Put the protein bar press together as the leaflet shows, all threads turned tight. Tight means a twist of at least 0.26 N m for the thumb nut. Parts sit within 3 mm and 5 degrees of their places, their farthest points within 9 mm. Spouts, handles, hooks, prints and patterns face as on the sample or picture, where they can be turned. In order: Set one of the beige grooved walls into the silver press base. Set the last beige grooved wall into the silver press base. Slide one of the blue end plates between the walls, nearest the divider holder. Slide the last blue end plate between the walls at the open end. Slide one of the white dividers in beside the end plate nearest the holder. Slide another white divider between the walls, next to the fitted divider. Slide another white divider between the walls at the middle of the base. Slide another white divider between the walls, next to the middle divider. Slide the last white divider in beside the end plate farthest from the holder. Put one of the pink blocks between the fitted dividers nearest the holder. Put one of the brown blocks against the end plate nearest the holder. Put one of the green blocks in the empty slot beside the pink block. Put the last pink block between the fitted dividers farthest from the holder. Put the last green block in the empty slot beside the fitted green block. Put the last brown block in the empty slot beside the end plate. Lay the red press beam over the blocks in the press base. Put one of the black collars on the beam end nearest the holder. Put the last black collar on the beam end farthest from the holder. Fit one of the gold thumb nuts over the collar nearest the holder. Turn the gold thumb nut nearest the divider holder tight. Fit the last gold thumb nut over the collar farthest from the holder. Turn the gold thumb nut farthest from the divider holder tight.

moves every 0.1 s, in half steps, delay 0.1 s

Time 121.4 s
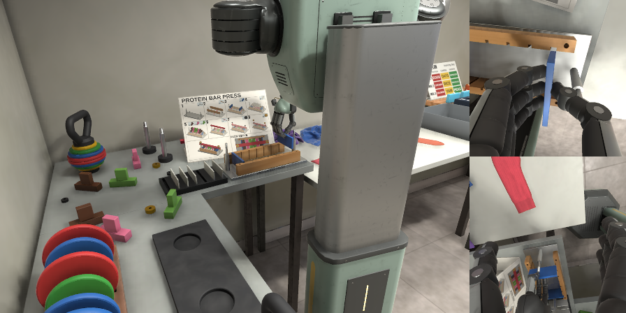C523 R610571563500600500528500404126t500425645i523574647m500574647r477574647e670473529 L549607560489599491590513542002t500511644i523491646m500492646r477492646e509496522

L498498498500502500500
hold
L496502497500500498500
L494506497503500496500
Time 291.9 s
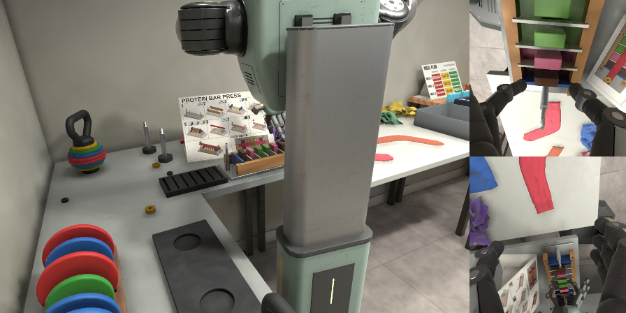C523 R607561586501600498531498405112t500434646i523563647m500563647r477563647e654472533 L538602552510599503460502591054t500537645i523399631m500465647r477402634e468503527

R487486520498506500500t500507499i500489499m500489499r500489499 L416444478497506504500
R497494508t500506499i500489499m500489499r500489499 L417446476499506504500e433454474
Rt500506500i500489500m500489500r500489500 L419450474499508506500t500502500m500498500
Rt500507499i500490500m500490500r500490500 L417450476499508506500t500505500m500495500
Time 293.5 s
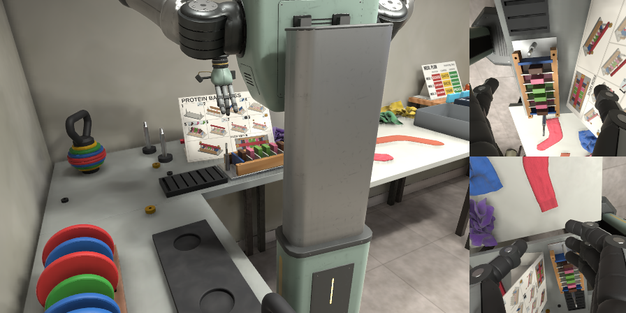C523 R605559591501600496528496404048t500465645i523530646m500530646r477530646e649470536 L488571539500600500474500597126t500572646i523399631m500427647r477400631e429472502

Rt500501500i500501500m500501500r500501500
R499496496
R497496495
hold
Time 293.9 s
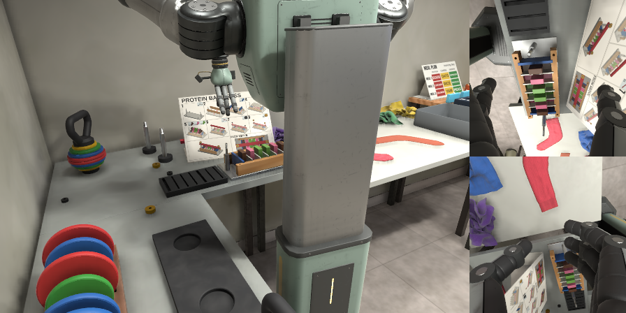C523 R605559591501600497528496404043t500469644i523530646m500530646r477530646e649470536 L488571539500600500474500597126t500576645i523399631m500426647r477399631e429472502

R499498496
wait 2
B502501504
B506502514
B511504528
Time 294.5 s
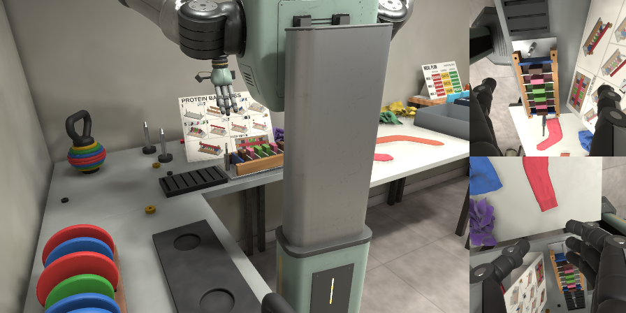C523 R604559591501600497528496404046t500468645i523531646m500531646r477531646e648470537 L488571539500600500473500596126t500576645i523399631m500426647r477399630e429472502

B517506542
B522509554
B527511563
B529512569
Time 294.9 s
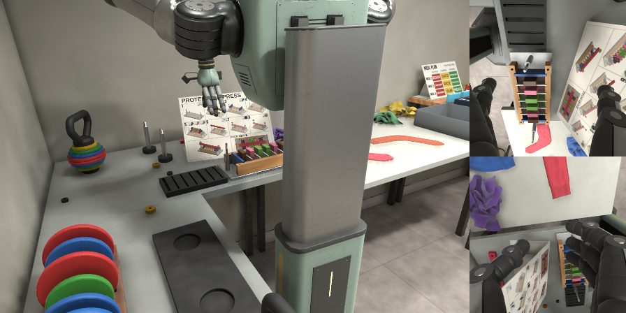C523 R582559602501600497539497408046t500467645i523531646m500531646r477531646e631470554 L473571537500600500462500593126t500576645i523399631m500426647r477399630e418473493

B529512572
B529512573
B528511570
B525510562
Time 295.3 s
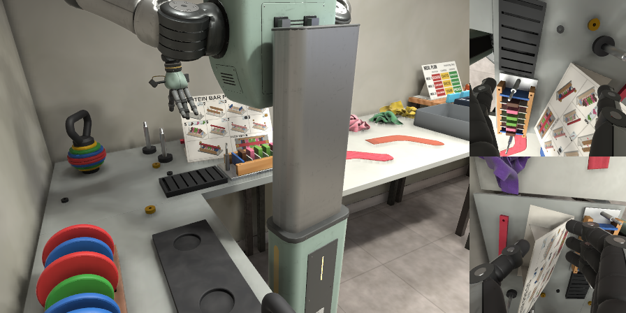C523 R537559617502600497558496419046t500467645i523531646m500531646r477531646e597470580 L444571530500600500443500582126t500576645i523399631m500426647r477399630e401472475

B520509552
B516506540
B511504528
B505502513
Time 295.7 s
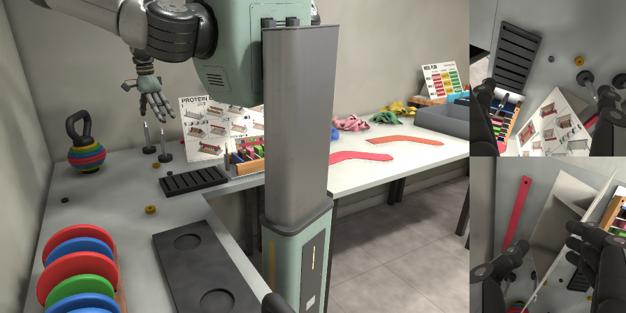C523 R502559621503600497571496429046t500467645i523531646m500531646r477531646e567470594 L424571520500600500431500572126t500576645i523399631m500426647r477399630e391472459

hold
hold
hold
hold
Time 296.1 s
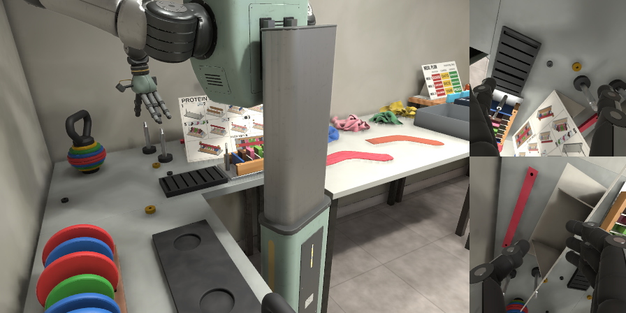C523 R498559621503600498572496431046t500467645i523531646m500531646r477531646e563470596 L422571518500600501429500571126t500576645i523399631m500426647r477398630e389472456

hold
hold
hold
hold
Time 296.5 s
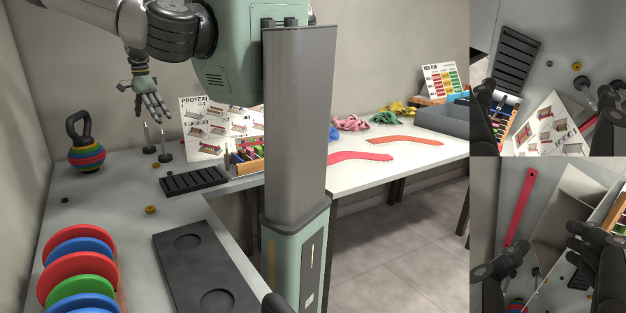C523 R497559621503600497572496431046t500467645i523531646m500531646r477531646e562470596 L422571518500600500429500571126t500576645i523399631m500426647r477398630e389472457

hold
R496506501500502500500
R485518508
R471538518500506500500
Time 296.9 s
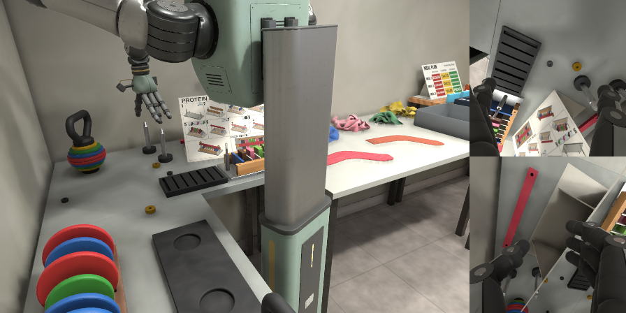C523 R497560621502600497572496430046t500467645i523531646m500531646r477531646e562470596 L422571518500600500429500571126t500576645i523399631m500426647r477398630e389472457

R460552527500510500500
R451568529500514498500
R447576529500516500500
R448582523500522500500
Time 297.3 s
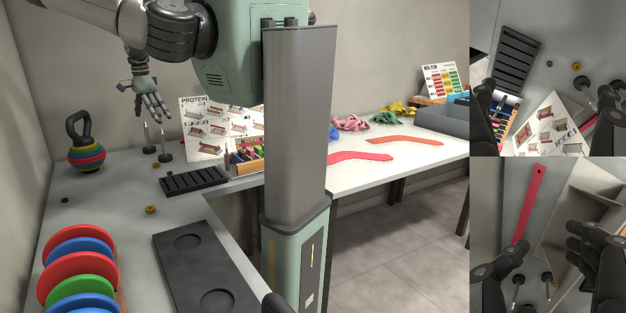C523 R489571627503600496567495426046t500467645i523531646m500531646r477531646e550475598 L422571518500600500429500571126t500576645i523399630m500426647r477398630e389472457

R451586515500528500500
R456590508500532500500e437572505
R459594504500532500500
R463596503500530500500
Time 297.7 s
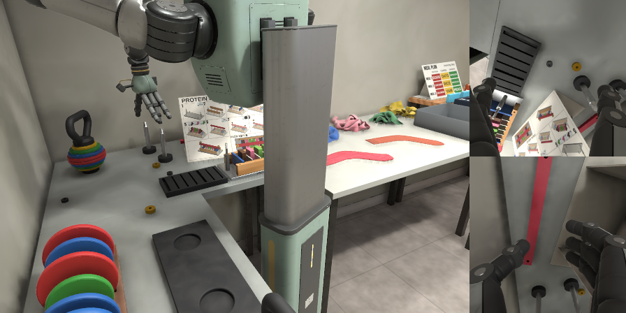C523 R478590631503600495551494414046t500467645i523531646m500531646r477531646e535488600 L422571518500600500429500571126t500576645i523399630m500426647r477398630e389472457

R467594501500526500500
R476586499500520502500
R482576497500514502500
R492552499
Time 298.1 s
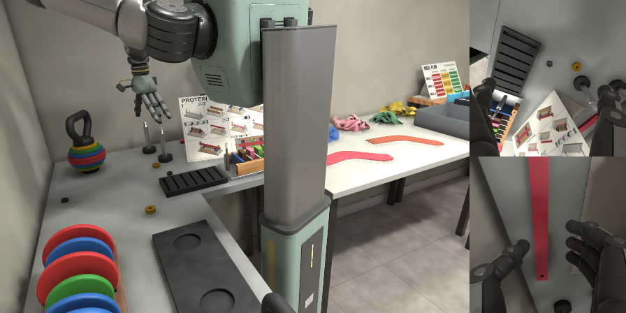C523 R471611632503600493533493406046t500467645i523531646m500531646r477531646e524503598 L422571518500600500429500571126t500576645i523399630m500426647r477398630e389472457

R500530498502502500500
R503514496
hold
hold
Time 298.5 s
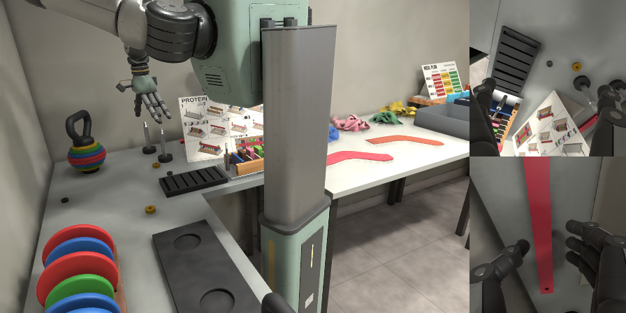C523 R470620632502600493530493405046t500467645i523531646m500531646r477531646e520509597 L422571518500600500429500571126t500576645i523399630m500426647r477398630e389472457

hold
R502506500500502500500
R502514502
R502526502500504500500
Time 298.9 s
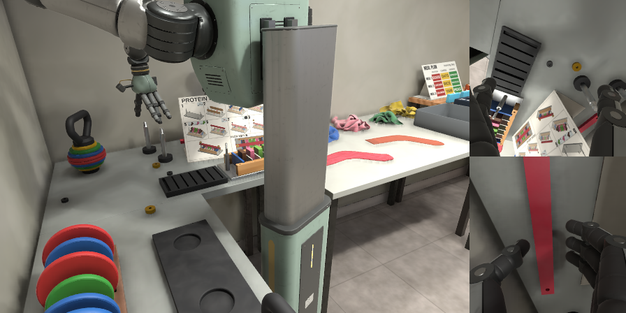C523 R470621632502600493529493405046t500467645i523531646m500531646r477531646e520510596 L422571518500600500429500571126t500576645i523399630m500426647r477398630e389472457

R501534504500504500500
R501536504
R500528500
R503522496
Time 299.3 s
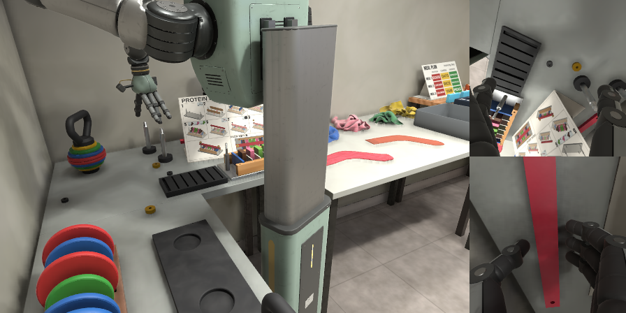C523 R469629634502600493527493404046t500467645i523531646m500531646r477531646e516516594 L422571518500600500429500571126t500576645i523398630m500426647r477398630e389472457

R501516496
R503508496
hold
Rt500501500i500499500m500499500r500499500
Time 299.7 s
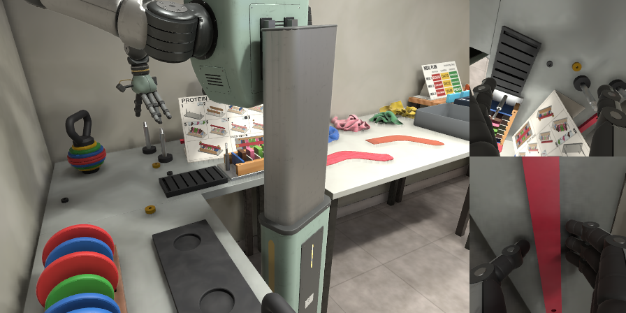C523 R469632634502600493527493404046t500468645i523531646m500531646r477531646e514519592 L422571518500600500429500571126t500576645i523398630m500426647r477398630e389472457

Rt500504500i500496500m500496500r500496500
hold
Rt500504500i500496500m500496500r500496500
Rt500504500i500496500m500496500r500496500
Rt500504500i500496500m500496500r500496500
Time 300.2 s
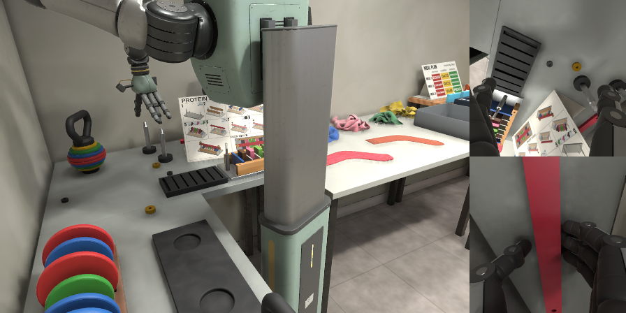C523 R469632634502600493527493404039t500470645i523527646m500527646r477527646e514519592 L422571518500600500429500571126t500576645i523398630m500426647r477398630e389472457

Rt500504500i500496500m500496500r500496500
Rt500504500i500496500m500496500r500496500
Rt500504500i500496500m500496500r500496500
Rt500504500i500496500m500496500r500496500
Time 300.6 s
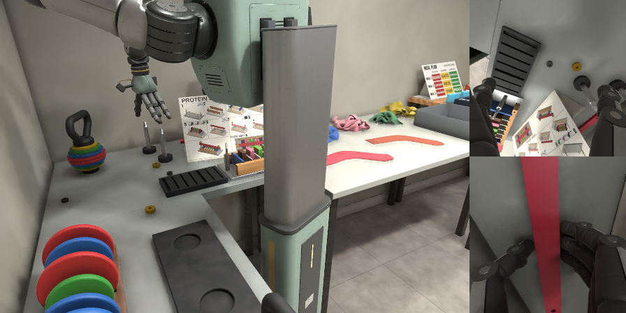C523 R469632634502600493527493404031t500474644i523523646m500523646r477523646e514519592 L422571518500600500429500571126t500576645i523398630m500426647r477398630e389472457

Rt500501500i500501500m500501500r500501500
Rt500512496i500495498m500495498r500495498
Rt500524490i500488496m500488496r500488496
Rt500532484i500483494m500483494r500483494
Rt500530485i500483494
Rt500530485i500483494m500483494r500483494
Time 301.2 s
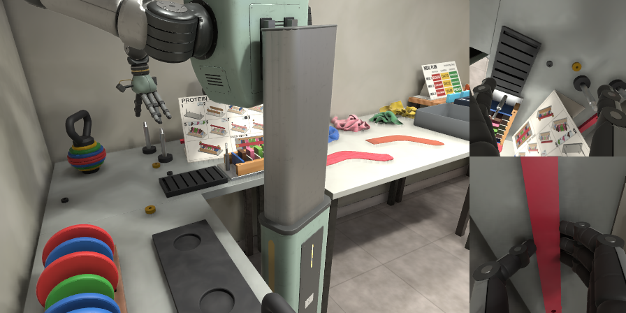C523 R469632634502600493527493404026t500478644i523521646m500521646r477521646e514519592 L422571518500600500429500571126t500576645i523398630m500426647r477398630e389472457

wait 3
R503486496
R503470496
R501442496
R501416494
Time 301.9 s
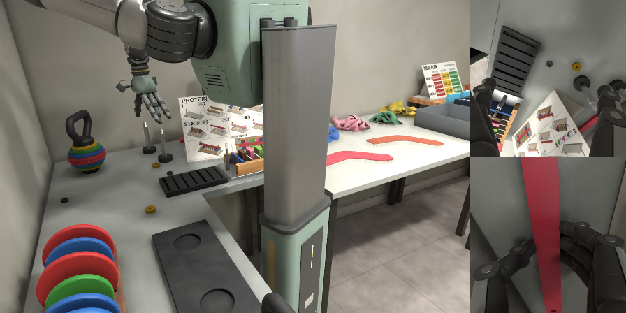C523 R469630634502600493527493404026t500478644i523521646m500521646r477521646e516517593 L422571518500600500429500571126t500576645i523398630m500426647r477398630e389472457

R501398492
R504394488
R500392484
R501394480e518434505
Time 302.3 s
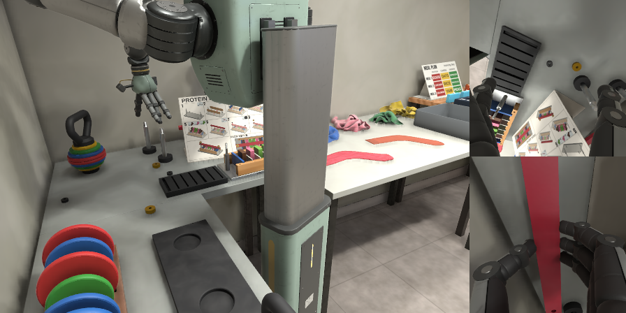C523 R469610633502600494527493404026t500478644i523521646m500521646r477521646e523504598 L422571518500600500429500571126t500576645i523398630m500426647r477398630e389472457

R499394476
R500396470
R499396464
R502400458e517440492
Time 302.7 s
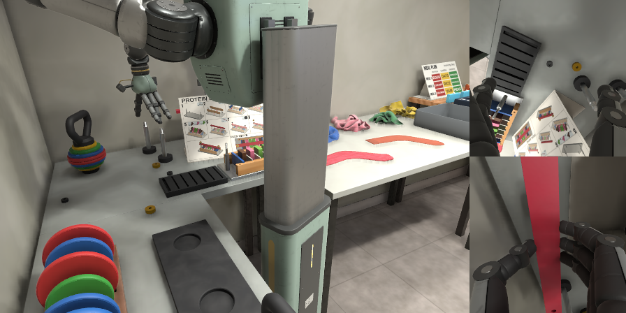C523 R469588628502600494527493404026t500478644i523521646m500521646r477521646e530490599 L422571518500600500429500571126t500576645i523398630m500426647r477398630e389472457

R505404450500496500500e516432488
R508410445500494500500e516430484
R510422443498492500500e516442484
R512438445498492500500e514454486
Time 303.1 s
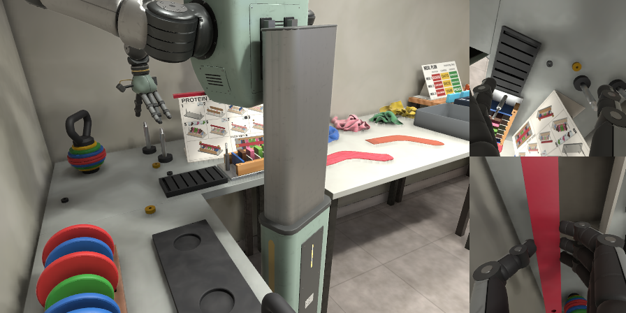C523 R470568619502600494530494405026t500478644i523521646m500521646r477521646e536475597 L422571518500600500429500571126t500576645i523398630m500426647r477398630e389472457

R510458457500494500500e510462487
R508474473500496500500e501474490
R504488484e495490495
hold
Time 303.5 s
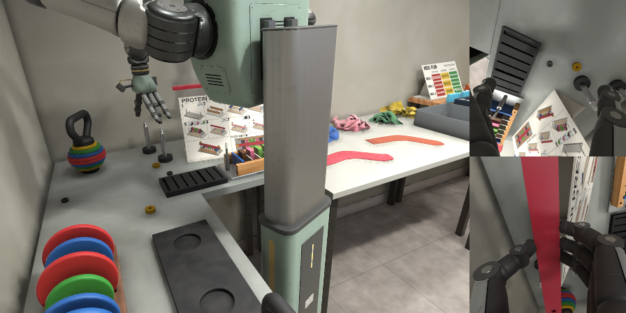C523 R472559610502600494534494406026t500478644i523521646m500521646r477521646e541467595 L422571518500600500429500571126t500576645i523398630m500426647r477398630e389472457

hold
R502496498500498500500
hold
R503494496500500500500
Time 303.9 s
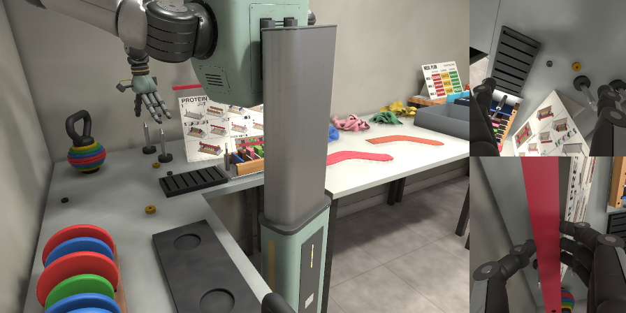C523 R472559610502600493535493406026t500478644i523521646m500521646r477521646e541467595 L422571518500600500429500571126t500576645i523398630m500426647r477398630e389472457

B500500499
B496499491
B489498476
B481497459
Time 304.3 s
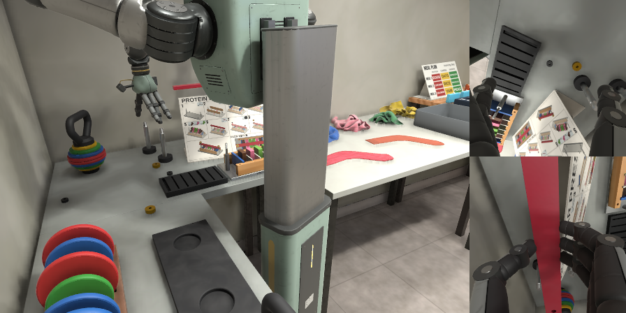C523 R474559610502600493534493406026t500478644i523521646m500521646r477521646e542467594 L422571519500600500430500571126t500576645i523398630m500426647r477398630e390472458

B475496445
Rt500529487i500482494m500482494r500482494 B472495437
B470495432
B471495436
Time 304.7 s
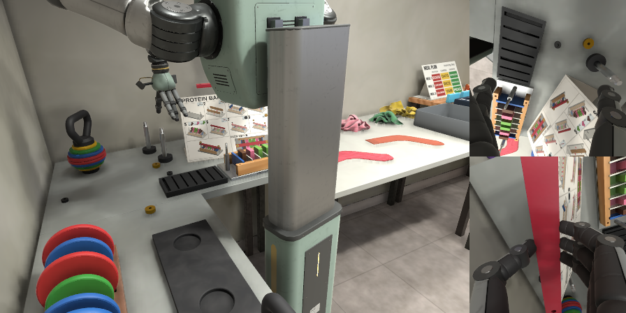C523 R506558609501600493519493402026t500478644i523521646m500521646r477521646e571466583 L441571527500600501442500581126t500576645i523398630m500426647r477398630e399472472

B475496444
B480497455
B488498471
B495499488
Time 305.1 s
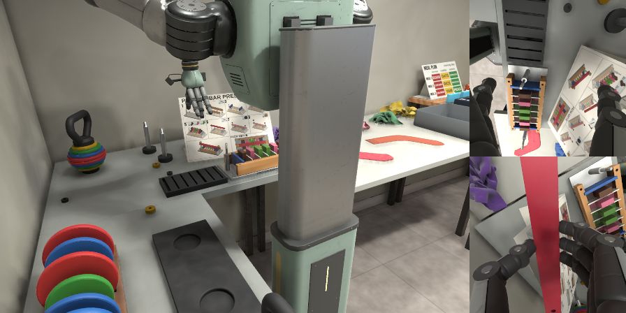C523 R542559603500600493502493400026t500477644i523520646m500520646r477520646e600467566 L463571533500600500457500590126t500576645i523398630m500426647r477398630e412472486

hold
R496498499
hold
hold
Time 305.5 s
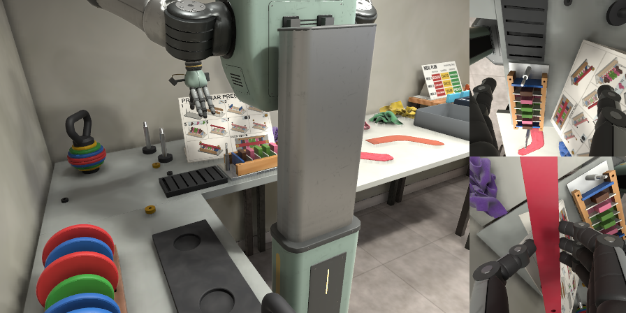C523 R544559602500600493500493400026t500477644i523520646m500520646r477520646e603467564 L465572535500600500458500591126t500576645i523398630m500426647r477398630e413473488

hold
hold
hold
hold
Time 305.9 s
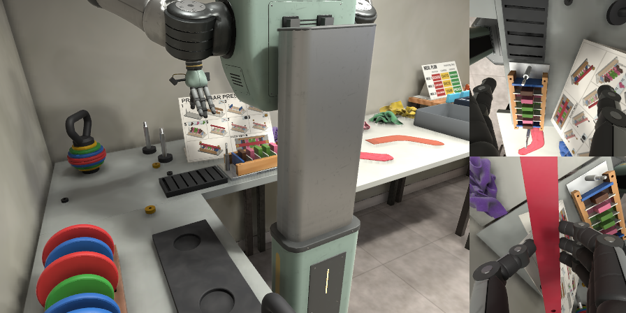C523 R545558602500600493500493400026t500477644i523520646m500520646r477520646e604467564 L465571534500600500458500591126t500576645i523398630m500426647r477398630e413472488

R495504491
R493512479500498500500
R492524460500496500500
R488538446500494500500
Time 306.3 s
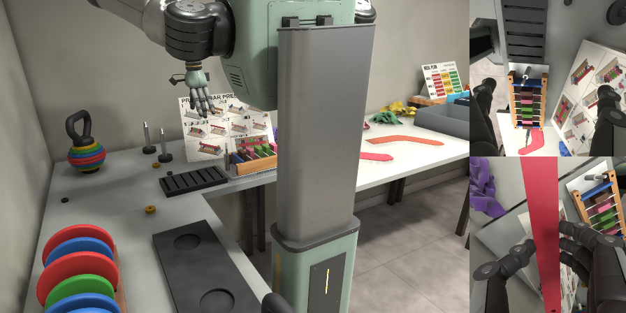C523 R544560600500600493500493400026t500477644i523520646m500520646r477520646e604467564 L465571534500600500458500591126t500576645i523398630m500426647r477398630e413472488

R483550433502492500500
R478558426500490500500
R477560424500490500500
R477560424500488500500
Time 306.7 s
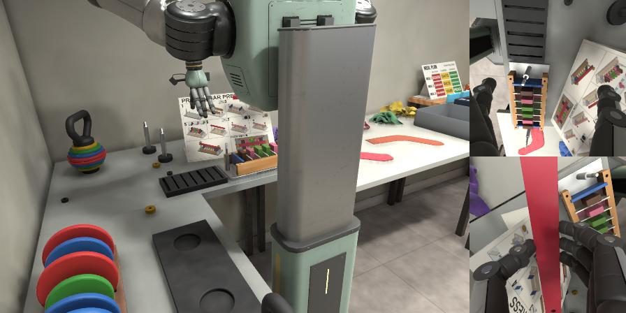C523 R541572587501600493506493400026t500477644i523520646m500520646r477520646e605472566 L465571534500600500458500591126t500576645i523398630m500426647r477398630e413472488

R477558422500486500500e472526514
R475554422500484500500e468520514 L501498496
R474546417500480500500e460522514
R470536413500478500500e452522513
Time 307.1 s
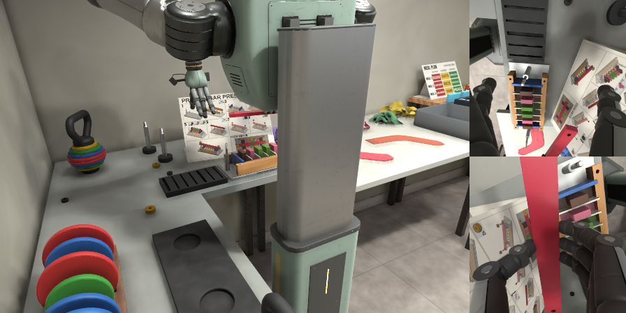C523 R536585571502600493516493402026t500477644i523520646m500520646r477520646e600478569 L465571534500600500458500591126t500576645i523398630m500426647r477398630e413472488

R463522410500476502500e442508508
R460508413500474500500e438504507
R464506428500478500500e441510506
R474516442498482500500e445512502
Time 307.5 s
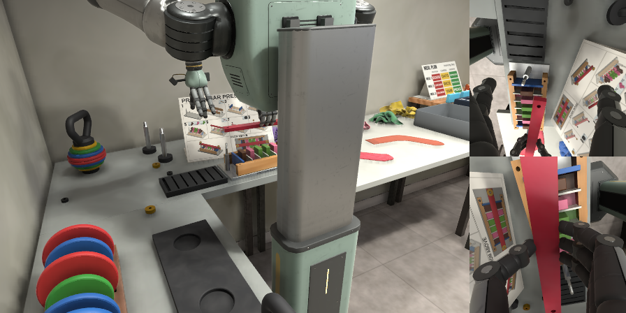C523 R529591552502600494534493406026t500477644i523520646m500520646r477520646e588481571 L465571534500600500458500591126t500576645i523398630m500426647r477398630e413472488

R486522468
R497520490
R502510498
hold
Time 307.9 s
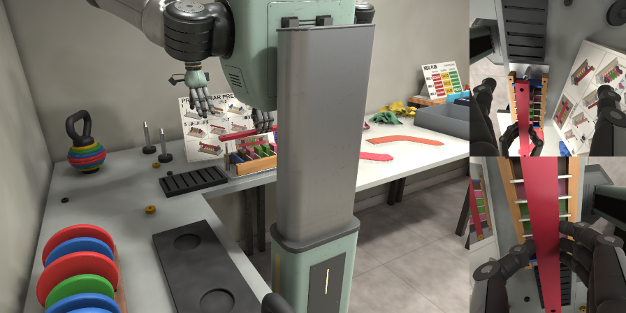C523 R525596544503600493541493409026t500477644i523520646m500520646r477520646e580484571 L465571534500600500458500591126t500576645i523398630m500426647r477398630e413472488

hold
hold
hold
hold
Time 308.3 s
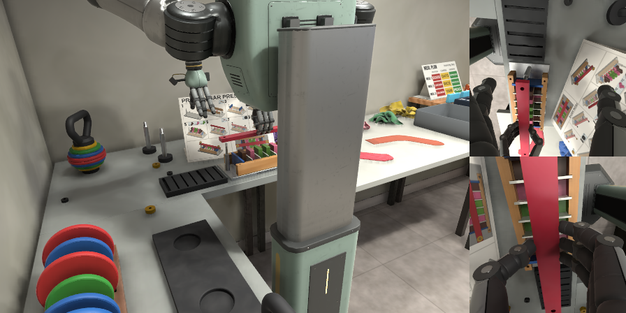C523 R525597544503600493541493409026t500477644i523520646m500520646r477520646e580484571 L465571534500600500458500591126t500576645i523398630m500426647r477398630e413472488

hold
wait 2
R502496500
hold
hold
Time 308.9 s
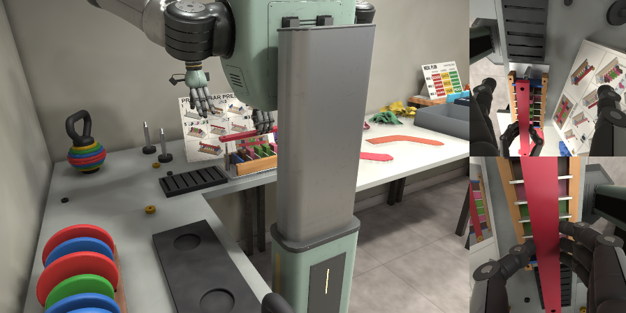C523 R525597545503600493541492409026t500477644i523520646m500520646r477520646e581484571 L465571534500600500458500591126t500576645i523398630m500426647r477398630e413472488

hold
R505500497502498500500
R507502495
R507504493
R505504495
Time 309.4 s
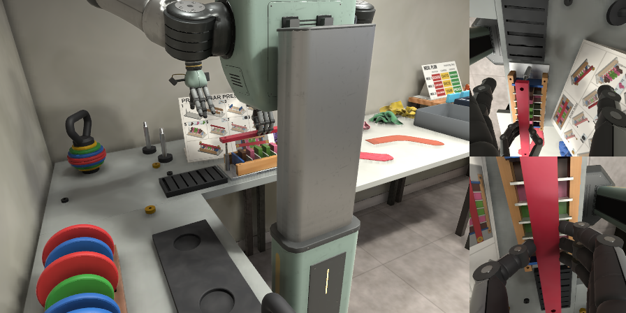C523 R526597545503600494542493409026t500477644i523520646m500520646r477520646e581485572 L465571534500600500458500591126t500576645i523398630m500426647r477398630e413472488

R505506497
R503508496
R501508496
R500508498
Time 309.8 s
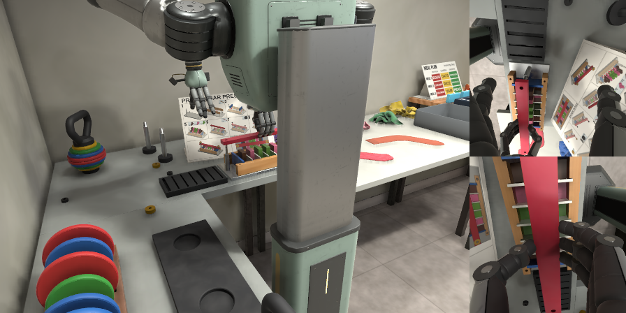C523 R526600544503600494542493409026t500477644i523520646m500520646r477520646e581486572 L465571534500600500458500591126t500576645i523398630m500426647r477398630e413472488

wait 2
R500496498
hold
R500498498
R500506498
